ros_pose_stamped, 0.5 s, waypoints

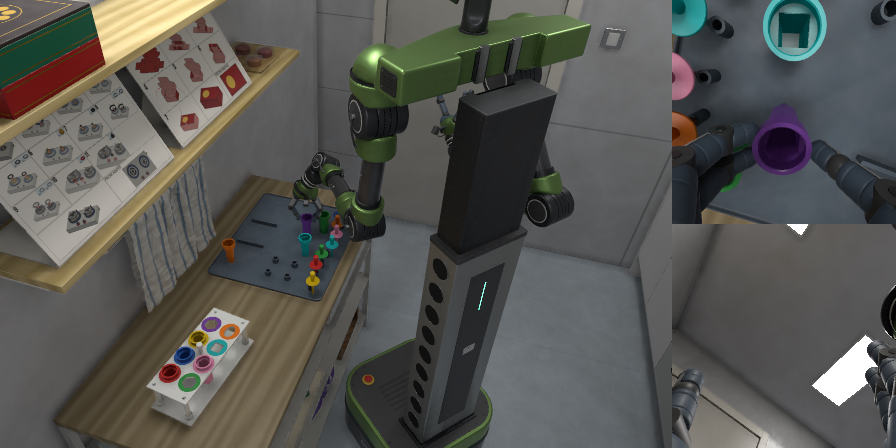R 304 -222 1351, 20 -1 98, -98 1 20, 126, tips 0 -75 146, 12 74 147, -12 74 147. L 498 212 880, 0 0 -100, 53 85 0, 39, tips 0 28 145, 12 -28 146, -12 -28 147. Base. Camera -906 925 2122, 67 -40 -63, -51 -86 1
right_pose: {position: {x: 0.3040, y: -0.2221, z: 1.3513}, orientation: {x: 0.072, y: 0.067, z: 0.701, w: 0.707}}
right_gripper: {position: 0.1261}
right_thumb: {thumb_x: 0.0000, thumb_y: -0.0749, thumb_z: 0.1456}
right_index: {index_x: 0.0115, index_y: 0.0737, index_z: 0.1467}
right_middle: {middle_x: -0.0115, middle_y: 0.0737, middle_z: 0.1467}
left_pose: {position: {x: 0.4976, y: 0.2123, z: 0.8803}, orientation: {x: 0.273, y: 0.962, z: -0.001, w: 0.001}}
left_gripper: {position: 0.0394}
left_thumb: {thumb_x: 0.0000, thumb_y: 0.0284, thumb_z: 0.1451}
left_index: {index_x: 0.0115, index_y: -0.0282, index_z: 0.1465}
left_middle: {middle_x: -0.0115, middle_y: -0.0280, middle_z: 0.1466}
base: {forward: 0.0000, left: 0.0000, turn_left: 0.000}

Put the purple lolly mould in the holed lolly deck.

right_pose: {position: {x: 0.3031, y: -0.2214, z: 1.3516}, orientation: {x: 0.071, y: 0.067, z: 0.701, w: 0.707}}
right_thumb: {thumb_x: 0.0000, thumb_y: -0.0748, thumb_z: 0.1456}
right_index: {index_x: 0.0115, index_y: 0.0736, index_z: 0.1468}
right_middle: {middle_x: -0.0115, middle_y: 0.0736, middle_z: 0.1468}
left_pose: {position: {x: 0.4619, y: 0.2686, z: 0.9702}, orientation: {x: 0.273, y: 0.962, z: -0.001, w: 0.000}}
left_gripper: {position: 0.0251}
left_thumb: {thumb_x: 0.0000, thumb_y: 0.0231, thumb_z: 0.1440}
left_index: {index_x: 0.0115, index_y: -0.0238, index_z: 0.1457}
left_middle: {middle_x: -0.0115, middle_y: -0.0251, middle_z: 0.1459}
base: {forward: 0.0000, left: -0.0003, turn_left: 0.000}
